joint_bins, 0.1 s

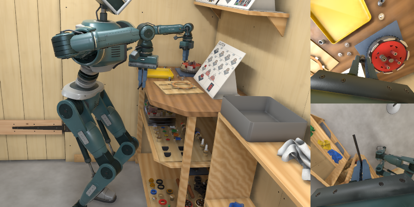R joints 127 74 -111 112 -75 100 -60, 382 -356 1027, 0 0 -100, -99 -13 0, 4. L joints 69 88 -59 89 -91 100 -20, 374 556 962, 0 1 -100, 36 93 1, 18. Torso joints 343. Base. Camera 758 -1472 1388, -25 90 -35, 95 30 7

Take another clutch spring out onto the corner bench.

128 128 128 128 128 128 128 1 124 128 126 145 129 122 145 1 128 128 128 128
